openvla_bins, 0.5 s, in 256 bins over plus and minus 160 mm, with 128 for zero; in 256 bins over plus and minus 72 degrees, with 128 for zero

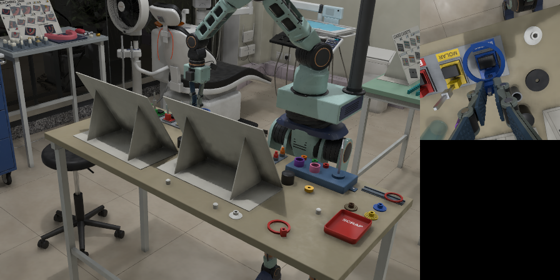R -56 -132 1981, -2 91 41, 76 29 -59, 14. Base. Camera 1676, 3 -91 -41

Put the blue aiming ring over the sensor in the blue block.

128 125 127 128 128 128 48 128 128 128
